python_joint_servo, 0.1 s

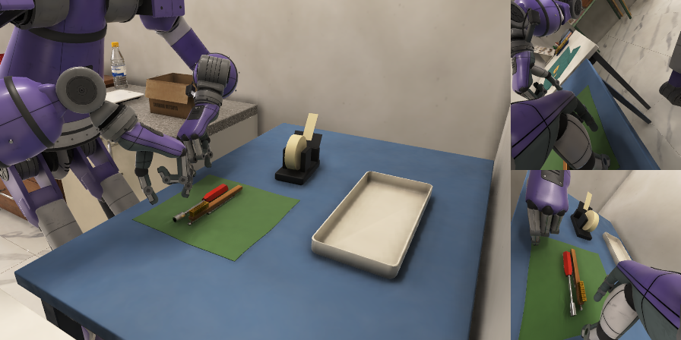R joints 45 48 -39 137 38 -70 7, 388 -96 72, 13 -5 -99, 61 79 4, 25, tips 15 19 125, 15 74 125, 7 43 75, -10 40 66. L joints 26 45 -30 140 51 -71 -38, 302 86 36, 21 1 -98, -5 100 0, 25, tips 15 -19 124, 15 -74 125, 6 -44 74, -10 -40 66. Torso joints 414. Base. Camera 848 -525 396, -49 76 -42, 84 54 0
right.servo_j([0.780, 0.834, -0.688, 2.385, 0.666, -1.228, 0.121])
right.gripper.move(0.025)
right.move_thumb(0.015, 0.019, 0.125)
right.move_index(0.015, 0.074, 0.125)
right.move_middle(0.007, 0.043, 0.075)
right.move_ring(-0.010, 0.040, 0.066)
left.servo_j([0.460, 0.790, -0.520, 2.440, 0.895, -1.234, -0.656])
left.gripper.move(0.025)
left.move_thumb(0.015, -0.019, 0.124)
left.move_index(0.015, -0.074, 0.125)
left.move_middle(0.006, -0.044, 0.074)
left.move_ring(-0.010, -0.040, 0.066)
torso.move(0.414)
base.move(0.000, 0.000, 0.000)

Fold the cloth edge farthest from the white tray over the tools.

right.servo_j([0.809, 0.896, -0.735, 2.372, 0.815, -1.132, -0.108])
right.move_index(0.015, 0.074, 0.126)
left.gripper.move(0.024)
left.move_thumb(0.015, -0.020, 0.125)
